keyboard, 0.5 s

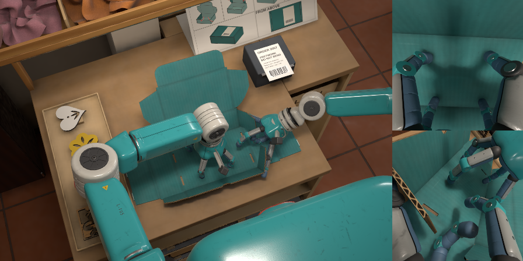R 106 1144 528, -80 54 -27, -31 1 95, 126, tips 0 -102 103, 23 0 124, 0 99 106, 17 0 79. L 11 1154 499, 1 100 1, -40 1 -92, 100, tips 0 58 123, 56 0 122, 0 -55 123, -61 0 123. Base. Camera 1168, -2 89 45, 100 2 0

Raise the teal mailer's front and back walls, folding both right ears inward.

R> s1 thumb 0 1 1 middle 0 -1 2
